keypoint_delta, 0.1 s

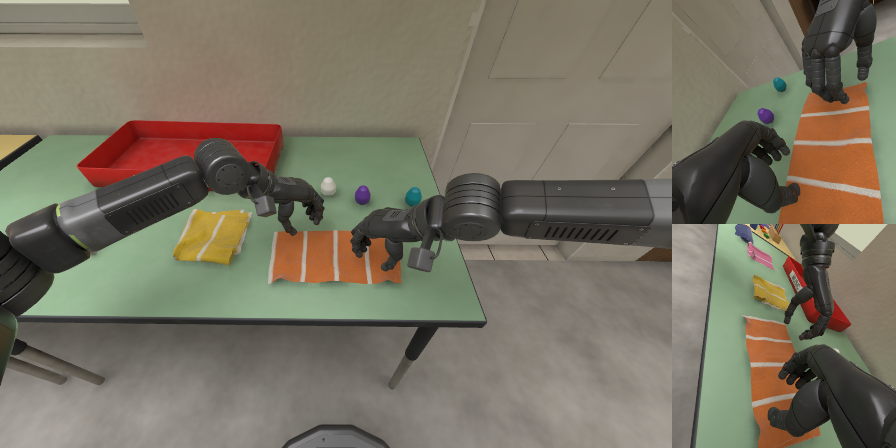R 73 441 314, -8 100 1, -80 -7 60, 41, tips 14 19 124, 21 75 125, 4 75 125, -13 75 122, -28 77 109. L -70 442 405, 7 100 0, -81 6 -59, 40, tips 14 -19 124, 21 -75 125, 4 -75 125, -13 -75 122, -28 -77 109. Base. Head 0 40. Camera 512, 0 74 68, 100 0 0

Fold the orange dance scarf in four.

R485503505514499498496501486t500500500i500500500m500500500r500500500l500499500 L516502510488500501506501489t500500500i500500500m500499500r500500500l500500500 B500500500
